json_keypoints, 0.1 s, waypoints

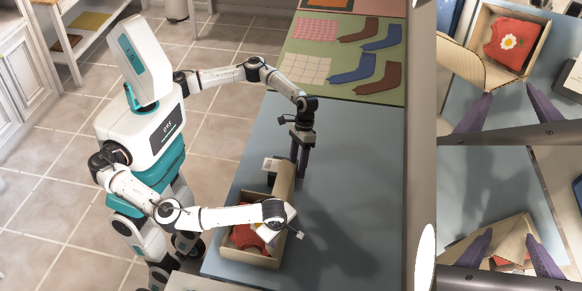R 623 -129 228, -3 36 -93, -41 -86 -32, 70. L 577 165 226, 4 -38 -92, -64 70 -31, 71. Base. Camera 890 -931 1452, -36 62 -69, 89 44 -7
{"right": {"points": [626.5, -172.4, 339.9, 640.9, -90.7, 242.3, 604.1, -167.6, 213.8]}, "left": {"points": [572.6, 210.3, 337.4, 547.8, 196.7, 212.3, 606.0, 133.0, 240.6]}, "base": [0.0, 0.0, 0.000]}

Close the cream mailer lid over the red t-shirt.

{"right": {"points": [626.0, -171.9, 315.4, 635.9, -88.3, 218.7, 599.0, -165.3, 190.2]}, "left": {"points": [568.8, 208.1, 316.9, 544.1, 194.5, 191.8, 602.3, 130.8, 220.1]}}
